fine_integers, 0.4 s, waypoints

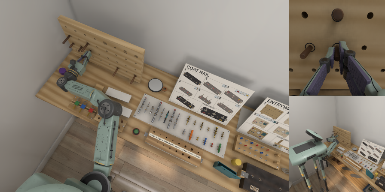R 846 460 180, 100 2 -1, 2 -100 0, 9. Base. Camera 358 -109 1100, 39 12 -92, 43 -90 7
84578,46010,17993,-22218,-213,-22092,864,0,0,0

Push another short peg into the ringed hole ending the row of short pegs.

85771,46080,17960,-22118,-186,-22170,0,1,0,0
